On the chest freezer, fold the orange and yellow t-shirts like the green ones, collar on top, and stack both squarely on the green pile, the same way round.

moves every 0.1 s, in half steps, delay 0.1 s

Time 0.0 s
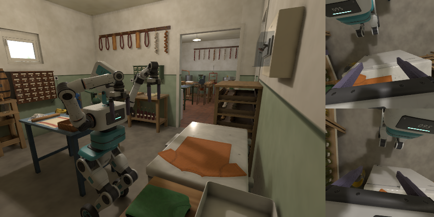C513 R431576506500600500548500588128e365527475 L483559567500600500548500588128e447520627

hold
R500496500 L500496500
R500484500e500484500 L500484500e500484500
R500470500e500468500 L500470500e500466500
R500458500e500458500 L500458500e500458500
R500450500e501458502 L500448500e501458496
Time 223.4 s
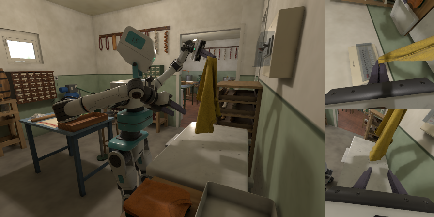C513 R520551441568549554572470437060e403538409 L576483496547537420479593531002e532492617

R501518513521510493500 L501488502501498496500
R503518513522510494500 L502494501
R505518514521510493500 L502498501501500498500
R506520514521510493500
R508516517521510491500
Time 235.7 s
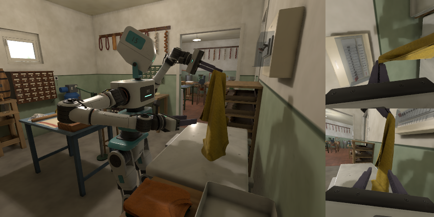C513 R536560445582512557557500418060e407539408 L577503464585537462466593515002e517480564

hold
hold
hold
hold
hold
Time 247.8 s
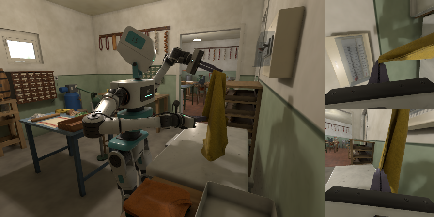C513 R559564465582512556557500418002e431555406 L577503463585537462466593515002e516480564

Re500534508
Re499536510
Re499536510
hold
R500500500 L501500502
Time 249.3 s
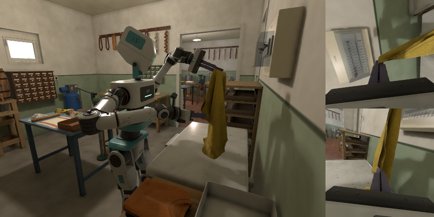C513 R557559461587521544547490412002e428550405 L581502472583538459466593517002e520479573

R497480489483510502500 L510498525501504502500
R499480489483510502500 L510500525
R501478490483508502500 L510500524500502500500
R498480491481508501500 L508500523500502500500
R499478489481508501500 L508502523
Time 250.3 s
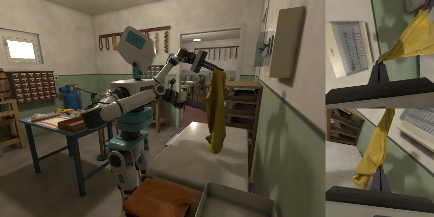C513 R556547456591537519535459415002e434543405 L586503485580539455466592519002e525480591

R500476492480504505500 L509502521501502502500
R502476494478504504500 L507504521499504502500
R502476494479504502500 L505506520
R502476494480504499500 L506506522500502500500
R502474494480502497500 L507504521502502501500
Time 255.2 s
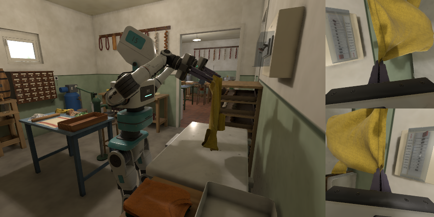C513 R561513451584545470540411480002e464515417 L590512508573545449459589521002e529487616

R501506488501492511500 L480504497504490509500
R502506486503492511500 L476506496503490511500
R500506485503490513500 L472506496505488514500e485478473
R500506484502490517500 L468506495504486516500e482476466
R499506481502490517500 L465508492503486518500e485480465
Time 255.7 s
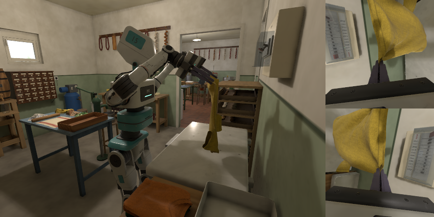C513 R562514448581554477550416481002e462516416 L584514507573553457450584519002e527483611

R500508484502488517500 L465508492503486518500
R500508484499488518500 L467508493503484518500
R500508484499488518500 L465508492503484518500
R502508484499488518500 L463508492503486519500
R502508486497488518500 L463508492501484519500
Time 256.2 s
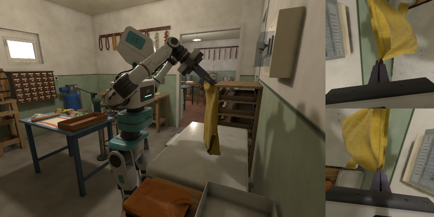C513 R562516443573567486566426487002e463515416 L574516505568566469434574514002e523478600

R501508488497488518500 L465508490499484518500
R500508485497488520500 L463508490499484518500
R500508485495488519500 L461508489499484520500
R499508487493488519500 L462508487499484520500
R499508487492486521500 L460508487499484520500
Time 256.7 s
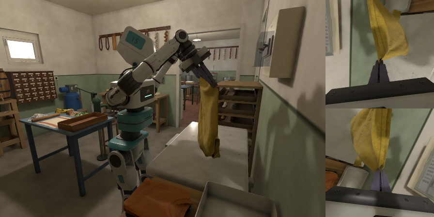C513 R562518439561579492579439497002e467512420 L564518502559578479421561502002e520476591

R499508487492486521500 L460508487497484520500
R499508489492486521500 L460508487496484522500
R500506492490486520500 L461508485496482522500
R500508492490484520500 L459508483494482521500
R499508489488484520500 L459508483492482521500
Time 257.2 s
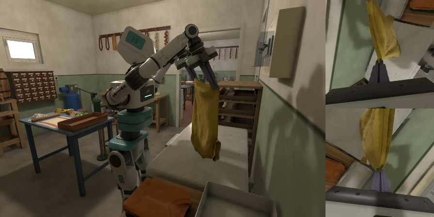C513 R562521436543590493590458515002e476506429 L551521498544589486410542486002e519476580

R498506491488484520500 L459508483492482521500
R498508493488484520500 L457508482492482521500
R498508493486482519500 L458508480490482520500
R498508491486482519500 L458508480490482520500e494498490
R498506493486482519500 L458508480490482520500
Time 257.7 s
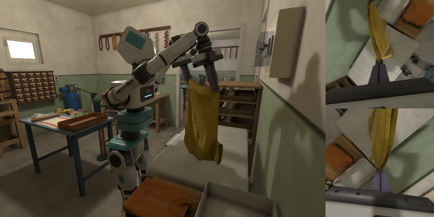C513 R561523433529595489592476532002e481503437 L541523493530594485408524469002e518477576

R497508495485482517500 L456506478488480520500
R497508495485480517500 L457506474486480519500
R497508495485480517500 L457508474486480519500
R497508497485480517500 L459508474486480519500
R497506497483480516500 L459508474487480517500
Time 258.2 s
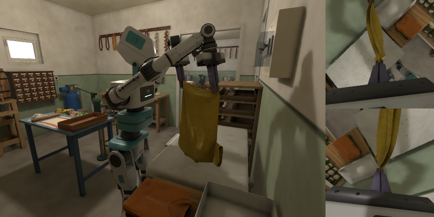C513 R561525432515597481587497550002e487500447 L529525487515597479413503450002e517477574

R494506498483478516500 L458508472485480517500
R494508498484478514500 L459508470485480517500
R494508498486480515500 L459506470485478517500
R494508498486480515500 L459508468484478514500
R494508500484478514500e493496494 L461506468484480514500
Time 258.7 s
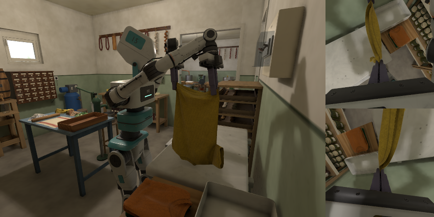C513 R559527431506595468574518565002e490500452 L517527479505595468426482435002e517477574

R492508500484478512500e489494487 L461506468484480514500
R492508500484478512500e490496485 L462508467482478512500
R491508502485480510500e489494487 L463508467483480510500
R493506502485482508500e486488490 L469506471485482510500
R493504502487482509500 L472506474487484509500
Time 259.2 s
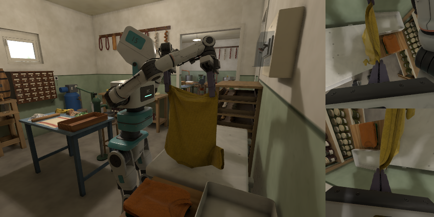C513 R557529431503589454556537574002e488499449 L507529470503589454443464426002e515475575

R493504502490484508500e488486492 L478504475488486507500
R494506500490488506500 L481504480488488505500
R494502500493492504500e488488497 L485502486491490504500
R497502503495492503500 L489502487493492504500
R498502501495494503500 L492502492497494503500
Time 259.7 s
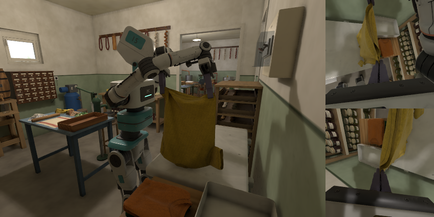C513 R555531432504584445544548576002e484496447 L500530464504584445456452424002e511472575

R498500499e495490505 L495500495498496501500
hold
hold
hold
hold
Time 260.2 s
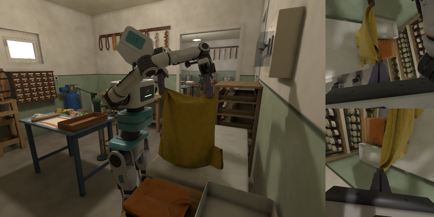C513 R555531432504583444541550576002e483494447 L499531462504582443459450424002e509472574

hold
L500500500
hold
hold
hold
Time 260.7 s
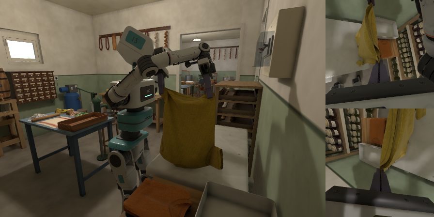C513 R555531432504583444541550576002e483494447 L499531462504582443459450424002e509472574

hold
hold
hold
hold
hold
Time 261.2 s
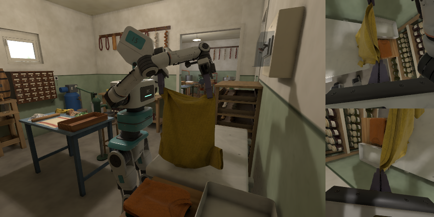C513 R555531432504583444541550576002e483494447 L499531462504582443459450424002e509472574

hold
hold
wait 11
R501502502 L499502502
R501504504e497494503 L501504504
R502508507500498500500e496492505 L502508509
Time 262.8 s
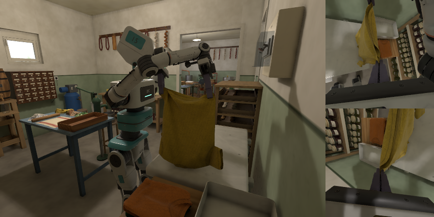C513 R555531432504583444541550576002e483494447 L499531462504582443459450424002e509472575

R503512511e498494508 L501512513
R506516514e501494511 L502516517502500499500
R508520517e503492513 L503520519
R509524519502500499500e506498510 L504524522
R511524522 L506526524
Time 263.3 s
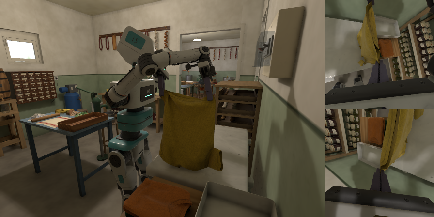C513 R556535435505583444541550577002e483492450 L500535466505583444458451424002e510471577

R511526520 L506524522
R511526520 L509524521
R513526520 L511526522502500501500e500496515
R515526521 L511528522e499496512
R516526519 L513526520e505502512
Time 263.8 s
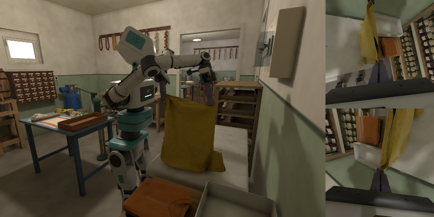C513 R560542441505583445541549577002e486495452 L502542472505583445458451423002e511471583

R518526517502500499500 L518526517501498498500e509504511
R520526516 L520526518e512504510
R520528516 L520526518502500501500e512506510
R522528518 L522528518
R522528517 L522528517
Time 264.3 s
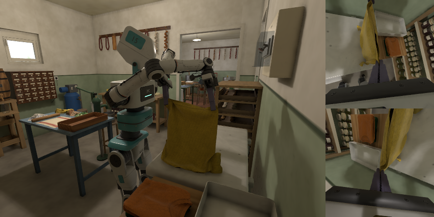C513 R565550446505584446542547577002e492500457 L507550478505584446458452423002e515473586

R524528517 L522528517501500498500
R524530519501498498500 L524530517
R524530519 L524530519
R524530519502500499500 L523530521502498499500
R523530521502500499500 L525532521
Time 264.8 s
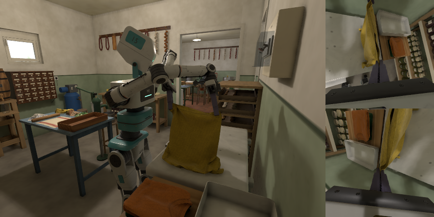C513 R572559451506584446542547578002e498506463 L514558483506584446458453422002e517474589

R523532523 L523532521502500499500
R523534523501498498500 L523532521
R523534521 L525532523501498498500
R523530521501498496500 L521532522501498498500
R521528520 L519528520503500497500
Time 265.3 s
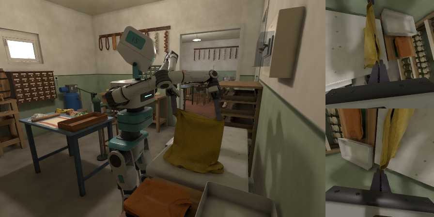C513 R578567457507585447542545579002e501512469 L520567488507585447458455422002e519475591

R516524517 L516524517
R513520512502500499500 L513520514
R508512508 L508512508
R505506505 L505506504
hold
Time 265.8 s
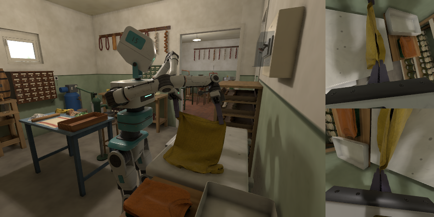C513 R582573461509585449543543579002e504517474 L524573493508585448457456421002e521476592

R502502501 L502502501
hold
L500500500
hold
hold
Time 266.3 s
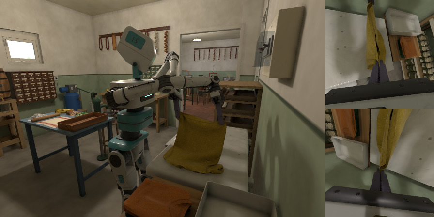C513 R582573461509585449543543579002e504518475 L524573493508585448457456421002e521476592

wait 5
R499496498 L499496498
R495490495 L495490495
R490482491499500502500 L490482491
R485476486 L485474486
R481466480 L483466481499500502500
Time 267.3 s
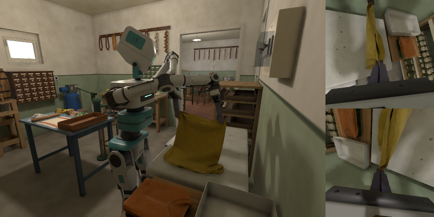C513 R581571460509585448542544579002e503516473 L523570491508585448457456421002e520476592

R478458475499500502500 L478458475
R474450472 L474452472498500501500
R473448472499500502500 L473448472498500501500
R473448470499502502500 L471448469
R474448468497502503500 L473448470499500502500
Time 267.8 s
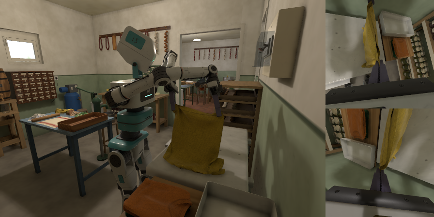C513 R574558453508585448542544579002e498507465 L516557484507585447457455422002e518474590

R471450469 L473450470497500503500
R473452470497500503500 L473452470
R474452468 L474452468497500503500
R474454468498500501500 L474454468497500503500
R473456470497500503500 L474456468495500503500
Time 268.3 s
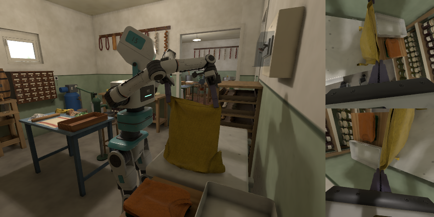C513 R567544444506584446542547578002e493500459 L509544476505584446458453422002e515473586

R473458470495500503500 L476456468
R476458468495500503500 L476458468496500501500
R476460466495500503500 L476460468495500503500
R477462469 L477462471495500503500
R478466473496500501500 L480466474
